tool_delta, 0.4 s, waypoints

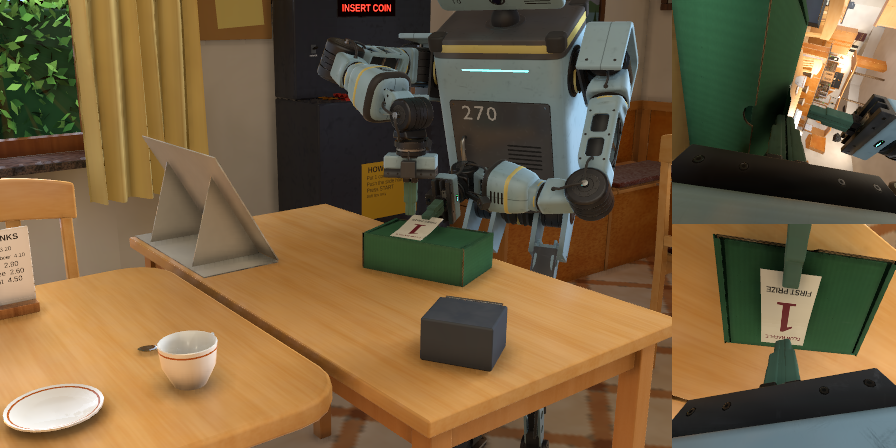R 159 396 1602, 1 100 0, 97 -1 -24, 0. L 206 434 1673, -54 27 -80, -15 -96 -23, 0. Base. Camera 541, 0 26 97, 100 1 0

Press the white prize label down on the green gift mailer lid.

R506502535500500499501 L500494499504500500503 B500500500
